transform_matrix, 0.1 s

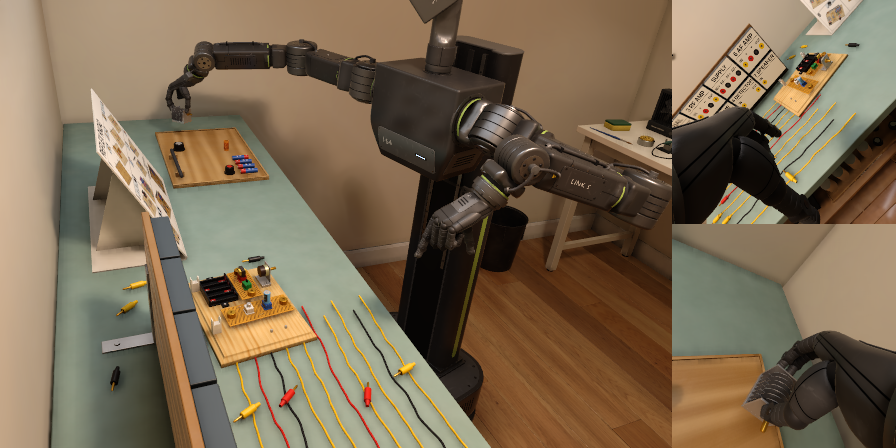R 355 -779 105, -1 0 -100, 47 -88 -1, 40, tips 13 14 104, 20 66 105, 5 67 105, -8 34 50, -18 33 45. L 379 360 182, 0 0 -100, -91 42 0, 60, tips 13 11 103, 13 -88 104, 5 -36 62, -9 -33 56, -18 -33 51. Base. Camera 1073 869 679, -57 -66 -48, -78 62 8
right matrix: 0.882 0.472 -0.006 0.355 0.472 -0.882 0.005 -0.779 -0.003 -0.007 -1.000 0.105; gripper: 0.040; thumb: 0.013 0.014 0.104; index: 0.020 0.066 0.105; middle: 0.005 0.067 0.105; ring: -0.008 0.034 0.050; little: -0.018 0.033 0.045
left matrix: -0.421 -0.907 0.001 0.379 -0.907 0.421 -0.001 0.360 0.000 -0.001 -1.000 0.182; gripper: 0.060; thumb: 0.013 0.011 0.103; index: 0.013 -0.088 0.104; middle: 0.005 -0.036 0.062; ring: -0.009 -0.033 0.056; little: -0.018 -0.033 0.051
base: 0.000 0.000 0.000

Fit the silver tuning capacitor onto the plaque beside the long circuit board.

right matrix: 0.881 0.472 -0.007 0.355 0.472 -0.881 0.005 -0.779 -0.004 -0.008 -1.000 0.108; gripper: 0.025; thumb: 0.016 0.043 0.095; index: 0.019 0.051 0.102; middle: 0.005 0.051 0.101; ring: -0.008 0.034 0.048; little: -0.018 0.034 0.043
left matrix: -0.421 -0.907 0.001 0.379 -0.907 0.421 -0.002 0.360 0.001 -0.002 -1.000 0.182; thumb: 0.013 0.010 0.103; index: 0.013 -0.089 0.104; middle: 0.005 -0.036 0.063; ring: -0.008 -0.033 0.056; little: -0.018 -0.033 0.050
